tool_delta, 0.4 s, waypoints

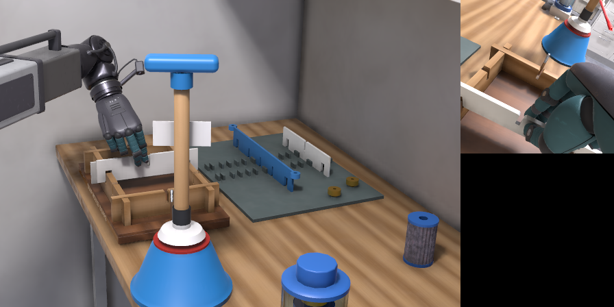R -170 588 1450, 26 96 10, 35 0 -94, 0, tips 15 39 121, 23 54 121, 7 55 122, -8 28 64, -17 30 57. Base. Camera 683, 1 37 93, 100 -2 0

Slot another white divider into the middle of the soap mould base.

R497500511500500500499t501514494i499494498m499494497r500500499l501500501 B500500500
